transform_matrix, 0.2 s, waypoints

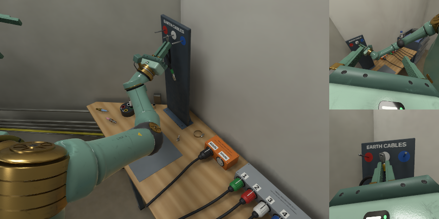R 694 -314 1240, 78 -45 42, -57 -80 20, 9. L 405 82 1405, 6 -98 -19, -93 2 -36, 110. Camera -90 -490 1675, 69 18 -70, 20 -98 -6
right matrix: -0.246 -0.569 0.785 0.694 0.396 -0.798 -0.454 -0.314 0.885 0.199 0.422 1.240; gripper: 0.009
left matrix: -0.356 -0.933 0.055 0.405 -0.194 0.016 -0.981 0.082 0.914 -0.360 -0.187 1.405; gripper: 0.110

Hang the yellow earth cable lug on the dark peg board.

right matrix: -0.245 -0.568 0.786 0.700 0.396 -0.799 -0.454 -0.320 0.885 0.200 0.421 1.239; gripper: 0.000
left matrix: -0.357 -0.933 0.055 0.404 -0.194 0.016 -0.981 0.082 0.914 -0.361 -0.187 1.405
